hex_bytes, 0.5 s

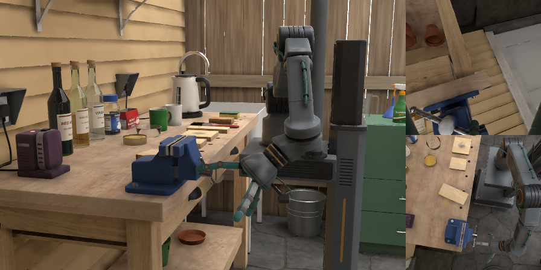R 48 367 1040, -75 66 -4, -51 -61 -61, 142, tips 0 -108 127, 96 55 129, -84 51 138. Camera 1240, 0 19 98, 100 1 0

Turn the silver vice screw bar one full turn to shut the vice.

5A85A674389676C7F50008008008008008008007B98377A2
